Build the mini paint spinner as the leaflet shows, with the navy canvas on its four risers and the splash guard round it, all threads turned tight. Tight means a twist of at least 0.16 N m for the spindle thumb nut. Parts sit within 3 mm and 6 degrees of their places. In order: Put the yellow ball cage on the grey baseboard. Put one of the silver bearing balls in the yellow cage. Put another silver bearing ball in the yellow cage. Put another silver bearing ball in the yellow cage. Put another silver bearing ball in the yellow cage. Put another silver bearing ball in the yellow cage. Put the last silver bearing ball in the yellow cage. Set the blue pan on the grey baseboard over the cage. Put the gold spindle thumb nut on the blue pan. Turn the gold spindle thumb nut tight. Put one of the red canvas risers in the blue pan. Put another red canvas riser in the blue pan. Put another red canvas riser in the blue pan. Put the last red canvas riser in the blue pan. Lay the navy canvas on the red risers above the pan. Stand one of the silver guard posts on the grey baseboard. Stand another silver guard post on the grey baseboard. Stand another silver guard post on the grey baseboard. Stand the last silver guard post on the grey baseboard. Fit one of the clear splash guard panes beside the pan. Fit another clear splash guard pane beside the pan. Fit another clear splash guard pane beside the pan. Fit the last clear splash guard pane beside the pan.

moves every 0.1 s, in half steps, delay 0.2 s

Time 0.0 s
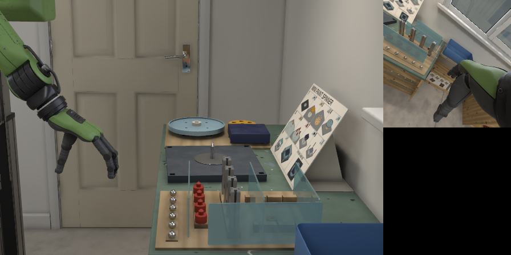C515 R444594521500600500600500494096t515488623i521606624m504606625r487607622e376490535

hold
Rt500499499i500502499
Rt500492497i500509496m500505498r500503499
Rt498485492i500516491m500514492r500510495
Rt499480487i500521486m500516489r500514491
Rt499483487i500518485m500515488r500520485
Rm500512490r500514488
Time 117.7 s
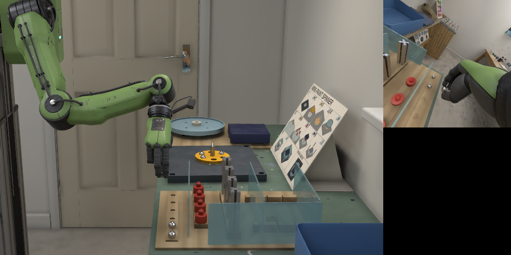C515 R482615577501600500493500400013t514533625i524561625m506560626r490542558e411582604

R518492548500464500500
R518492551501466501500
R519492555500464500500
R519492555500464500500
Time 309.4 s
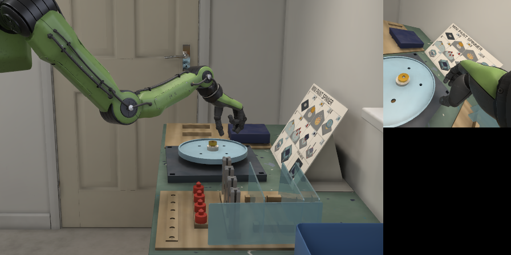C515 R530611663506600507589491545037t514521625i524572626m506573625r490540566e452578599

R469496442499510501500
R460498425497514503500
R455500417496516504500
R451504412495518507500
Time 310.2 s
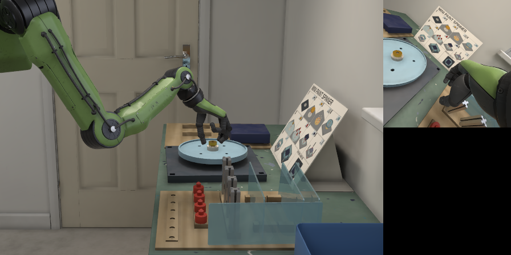C515 R515611634503600502596496527037t514521625i524572626m506573625r490540566e444588576

R472532450
R482544468497504503500
R491558481499498501500
R496566493500492500500
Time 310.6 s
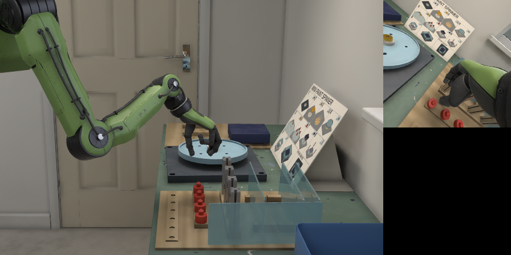C515 R508616622501600501599499517037t514521625i524572626m506573625r490540566e438590562

R497560497500492500500
R499544499500494500500
R500522500
hold
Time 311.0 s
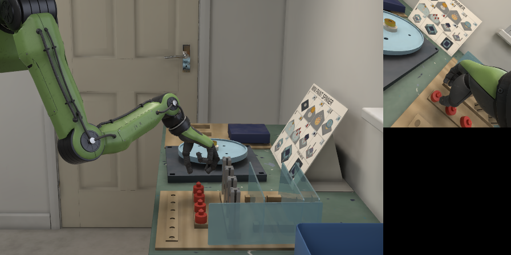C515 R506630619500600500598500521037t514521625i524572626m506573625r490540566e434592558

R499500501
hold
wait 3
R500514500499498501500
R500528500499496501500
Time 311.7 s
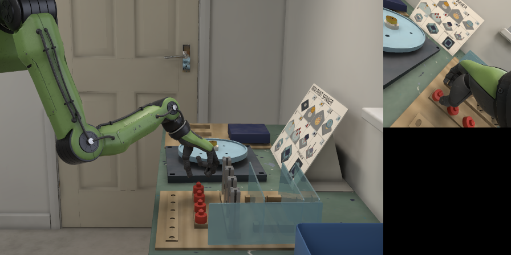C515 R506631619500600500598500522037t514521625i524572626m506573625r490540566e433592558

R499538501500494500500
R499542499500492500500
R499538499
R500526500500496500500
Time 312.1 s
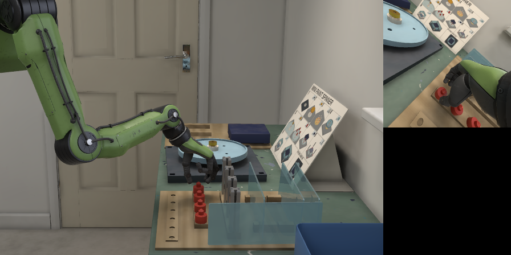C515 R506638619500600500597500525037t514521625i524572626m506573625r490540566e432592559

R500514500
hold
hold
hold
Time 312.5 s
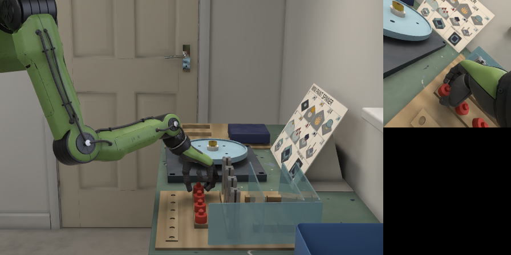C515 R506642619500600499596500528037t514521625i524572626m506573625r490540566e431593559

Rt501509500i500494500m500495500
hold
Ri500494500m500495500
Rt500502500i500499500m500495500
Rt500504498i499497499m500499499
Rt500509498i499495499m500498499r500500499
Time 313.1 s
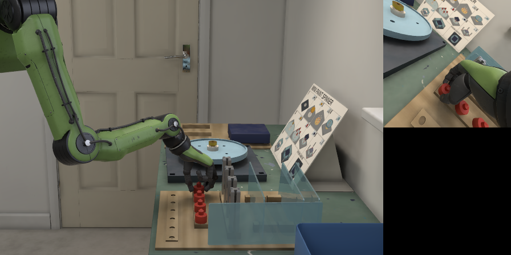C515 R506642619500600500596500528027t515526625i524568626m506569625r490540566e431593559

Rt501511497r500500497
Rt501508498
Rm500497499r500500497
Rr500500497
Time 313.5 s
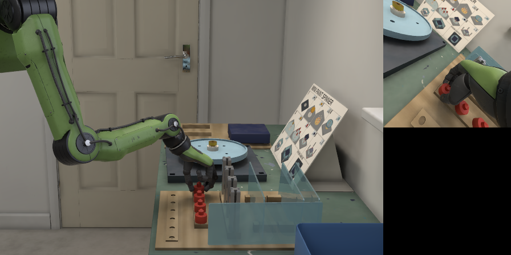C515 R506642619500600500596500528026t515528625i524568626m506568625r490540564e431593559

hold
Rr500501497
Rt501508499i499495499
R500488500500502500500r500501498
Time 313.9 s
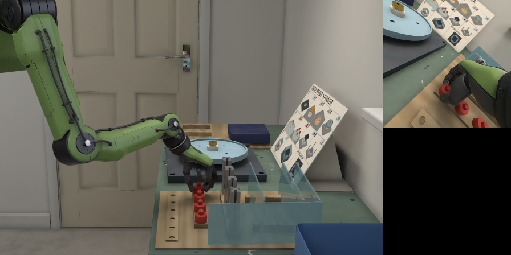C515 R506642619500600500596500528026t515527624i524568626m506568625r490540561e431593559

R501470501500504500500t501509498i499494498r500501498
R502452506500506500500m500496499
R504436510500506500500r500501499
R507432523r500501499
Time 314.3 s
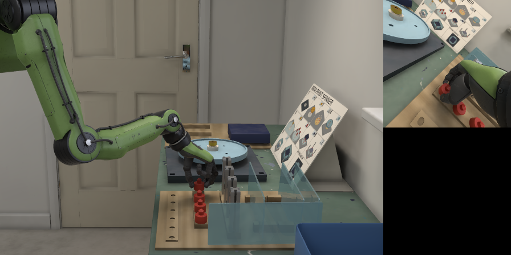C515 R506638619500600500597500526026t515527625i524568626m506568625r490542558e431593559

R515436541500498500500
R522448555500492500500t501510498
R527464567500488500500
R528478577500484500500
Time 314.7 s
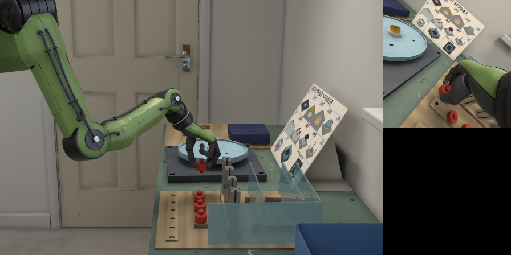C515 R509624626500600500597500525025t515527625i524567625m506568625r490543557e436592563

R532486587500480500500r500500499
R537490593500478500500
R537492596500478500500
R537492596500480500500
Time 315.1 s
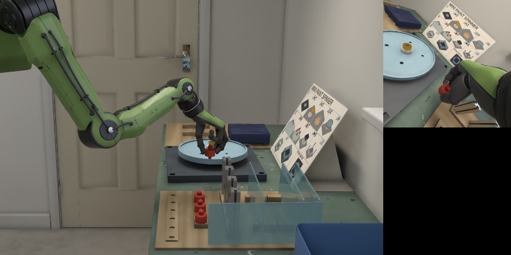C515 R514620640500600500593500536025t515527625i524567625m506568625r490543556e442589580

R537492596501480499500
R534492593501482499500
R532496587501484499500
R530498575501486499500
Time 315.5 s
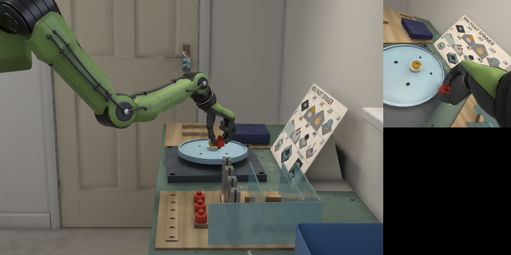C515 R524618663499600499586501551025t515527625i524567625m506568625r490543556e449580599

R526500562501490499500
R519500545501494499500
R510502529501496499500
R505502514500496500500
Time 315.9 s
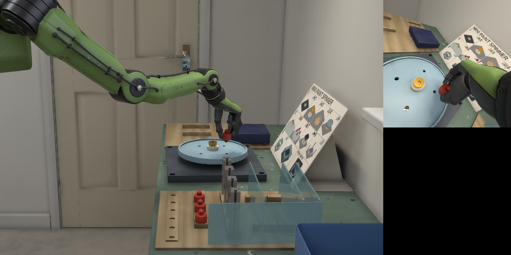C515 R530618679500600500581501559025t515527625i524567625m506568625r490543556e456566613

hold
hold
hold
R500504500
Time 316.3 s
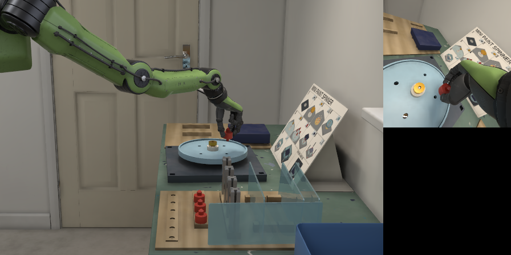C515 R531618682500600499579501561025t515527625i524567625m506568625r490543556e459560617

R500516500e499518499
R500528500e499534499
R500534500e499538499
R501520501e500522500
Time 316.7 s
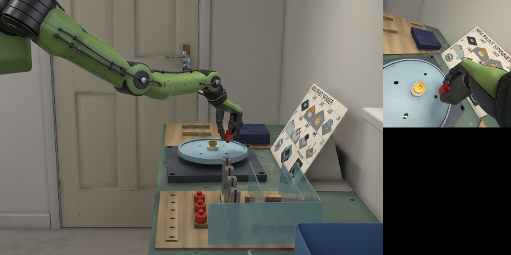C515 R530621682500600500579500561025t515527625i524567625m506568625r490543556e459562617

R500506500
hold
hold
hold
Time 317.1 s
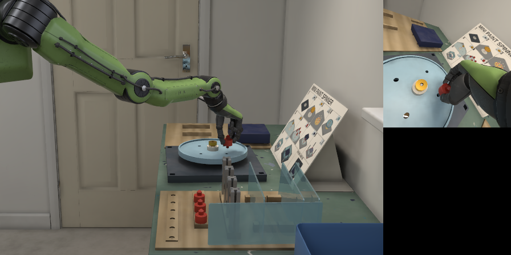C515 R531624682500600500579501561025t515527625i524567625m506568625r490543556e459567617

hold
R499516499500502500500
R496528496503502500500
R497528497
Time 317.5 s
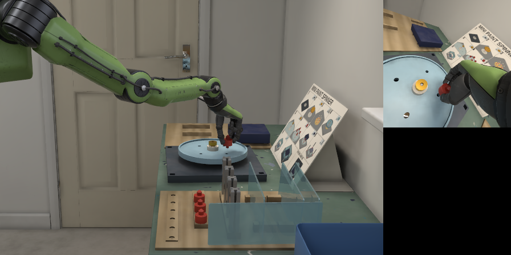C515 R531624682500600499579501561025t515527625i524567625m506568625r490543556e459567617

R499520499
R499514501
R499514501
R500510500
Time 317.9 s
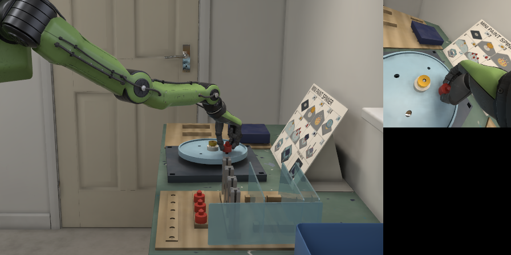C515 R530630681500600501580500560025t515527625i524567625m506568625r490543556e458567617

R500508500
R500506500
hold
hold
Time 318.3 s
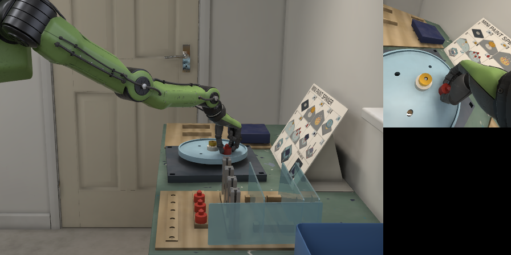C515 R530632681500600501580500560025t515527625i524567625m506568625r490543556e459566618

hold
Rt501506499i500497500m500498499
Rt500501500i500499500m500499500
Rt500499500i500501500m500501500
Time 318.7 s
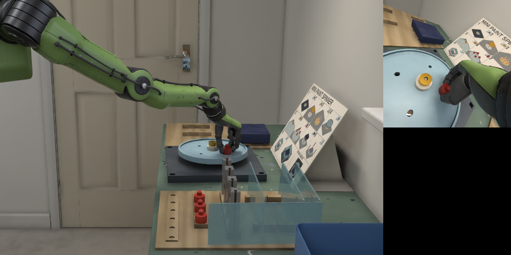C515 R530632681500600501580500560025t515527625i524567625m506568625r490543556e459566618

Rt500497500i500503500m500503500
Rt500496500i500504500m500504500
Rt500494500i500505500m500505500r500499502
Rt500496500i500502500m500502500r500499505
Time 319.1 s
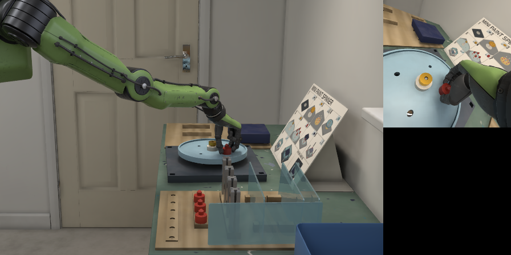C515 R530633681500600501580500560029t515525625i524569626m506569625r490543556e459566618

R500498500r500497506
Rr500498506
Rr500499505
hold
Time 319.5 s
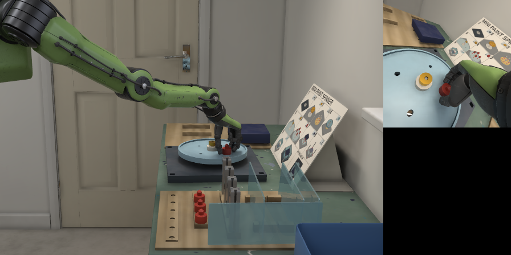C515 R530633681500600501580500560037t514520625i524573626m506573625r490540561e459566618

Rr500500502
hold
hold
R500484500
R500466500
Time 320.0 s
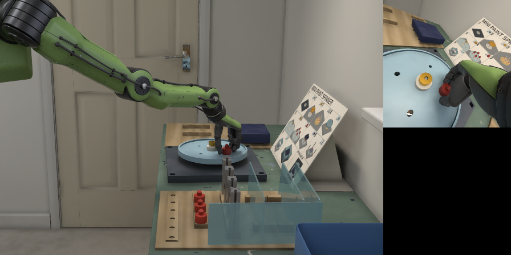C515 R530633681500600501580500560037t514520625i524573626m506573625r490540565e459566618

R500450497500502500500
R498446491
R494454481500504500500
R489470467499506501500
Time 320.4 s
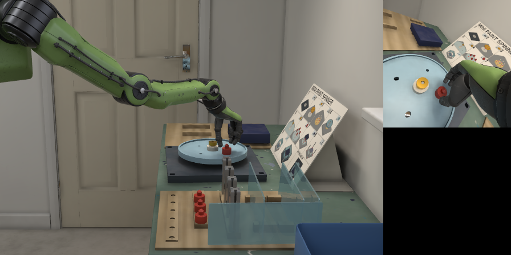C515 R530625681500600501581500559037t514520625i524573626m506573625r490540566e458569616

R483478445499510501500
R479480428500516500500
R474482411500520500500
R470482403500522500500
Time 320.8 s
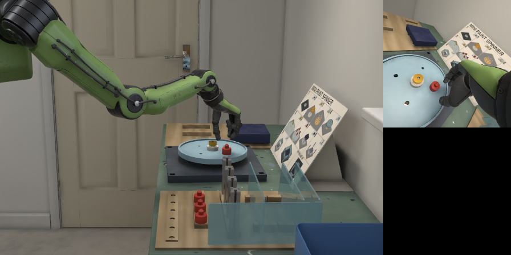C515 R527618672500600500584500554037t515520625i524573626m506573625r490540566e455577610

R469484399499524501500
R471484398499526501500
R471484398499530501500
R471486398499532501500
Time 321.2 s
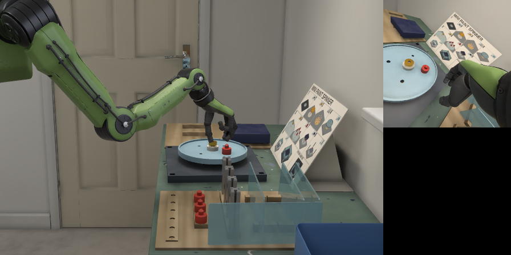C515 R521614651500600501592500539037t515520625i524573626m506573625r490540566e449588593

R471486398499534501500
R470490401499534501500
R473502406499534501500
R477516416500530500500
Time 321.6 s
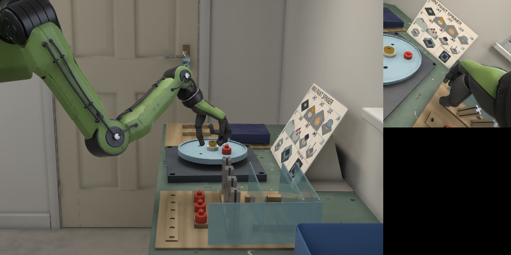C515 R515611632500600501598500520037t515520625i524573626m506573625r490540566e447593575

R482534428500524500500
R484552440499518501500
R486568448
R488576457
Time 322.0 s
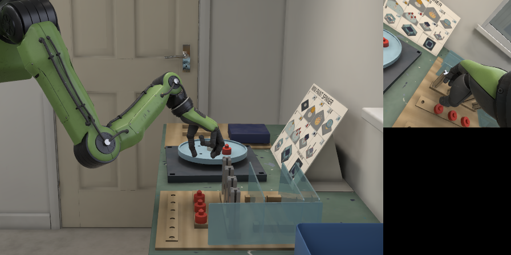C515 R509614613501600501600499498037t515520625i524573626m506573625r490540566e443593558

R491564468
R494544478500498500500
R496522490
hold
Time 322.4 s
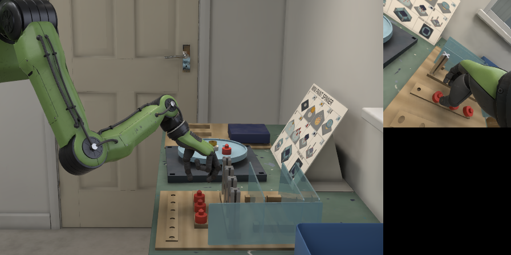C515 R507630603500600500600500494037t515520625i524573626m506573625r490540566e437594547

R501500501
hold
R500500500
hold
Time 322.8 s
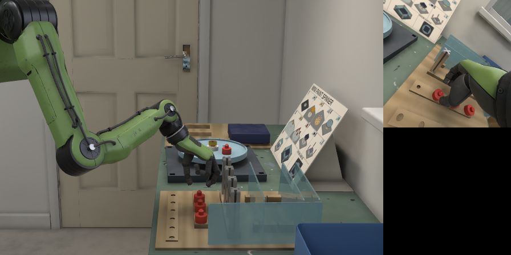C515 R506632603500600500600500495037t515520625i524573626m506573625r490540566e436594545

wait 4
R500500503
hold
hold
hold
R500512500500496500500
R499526501500490500500
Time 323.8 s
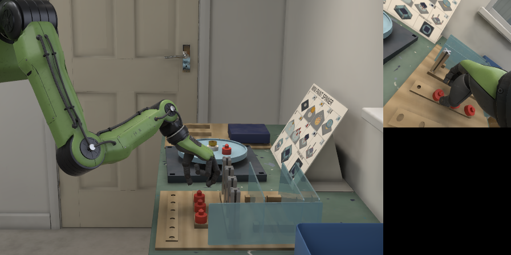C515 R506632603500600500600500495037t515520625i524573626m506573625r490540566e436594546

R499538501500488500500
R500542500500488500500
R500536500500490500500
R499524501500494500500
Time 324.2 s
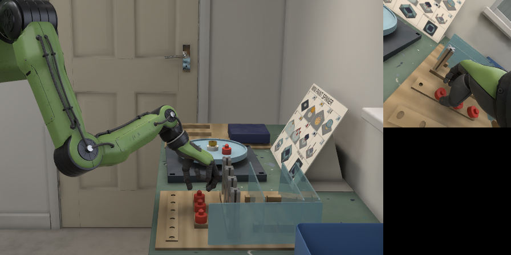C515 R506637603500600500600500500037t515520625i524573626m506573625r490540566e434594545

R500512500
R500504500
hold
hold
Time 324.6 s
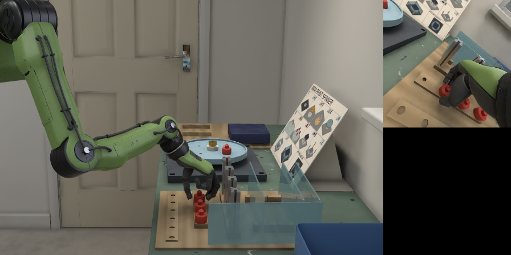C515 R506642603500600500600500505037t515520625i524573626m506573625r490540566e433595546

Rt500507500i500494500m500495500
hold
Rt500507500i500493500m500495500
Ri500493500m500495500
Rt501504499i499498499m500499499
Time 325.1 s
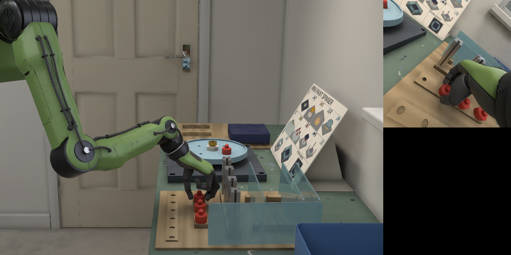C515 R506642603500600500600500505032t515523625i524570626m506570625r490540566e433595545

Rt501509498i499497499m500498499r500501499
Rt501511497r500500497
Rt501508498
Rt501506498m500497499r500500497
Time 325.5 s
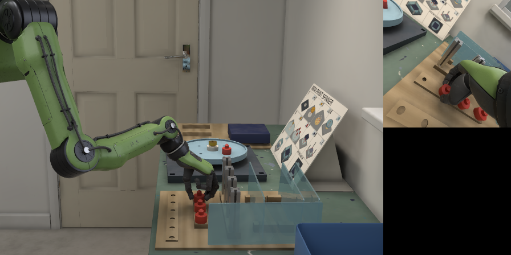C515 R506642603500600500600500505027t515525625i524566626m506568625r490540565e433595545

Ri499495499r500500497
hold
Ri499496499r500501498
hold
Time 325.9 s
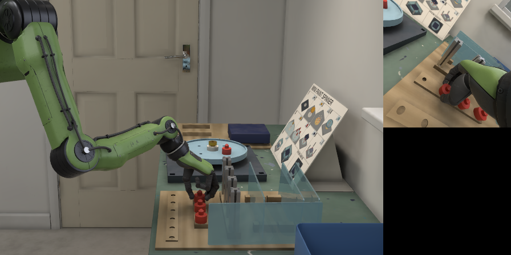C515 R506642603500600500600500505026t515527624i524567626m506569625r490540561e433595545

R500492500
R500480500500504500500
R501466501500508500500
R501454501500510500500
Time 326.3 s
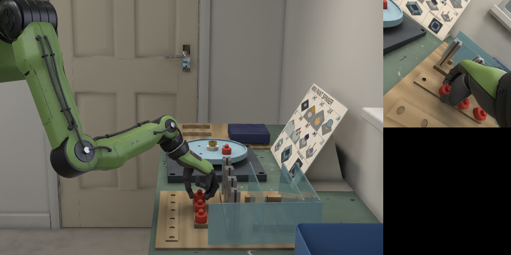C515 R506642603500600500600500505026t515526624i524566626m506568625r490541560e433595545

R499456501500512500500
R497466500500510500500
R499478499
R500490500500502500500
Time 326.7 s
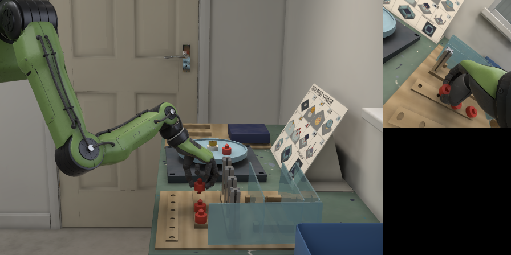C515 R506633603500600500600500497026t515526624i524566626m506568625r490541559e435594546

hold
hold
hold
B500500505
B500500517
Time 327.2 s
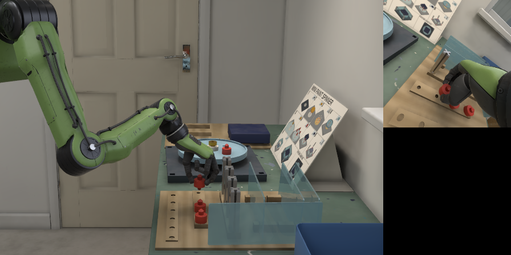C515 R506631603500600500600500495026t515526624i524566626m506568625r490541559e436594546

B500500528
R500500503 B500500529
B500500516
Rt500506499i500496499r500501499
